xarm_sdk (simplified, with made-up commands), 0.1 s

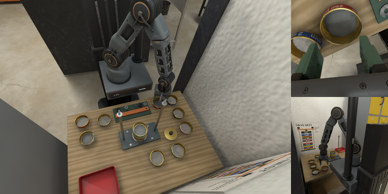R 265 222 89, -6 2 -100, -41 -91 0, 62. Base. Camera 689 -90 807, -52 25 -82, 33 94 8
arm.set_servo_cartesian([264.8, 221.6, 88.5, 179.9, 3.4, -23.9])
arm.set_gripper_position(559)
base.move(0.0, 0.0, 0.0)

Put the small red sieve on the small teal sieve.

arm.set_servo_cartesian([263.3, 225.2, 84.4, 180.1, 1.8, -32.9])
arm.set_gripper_position(848)
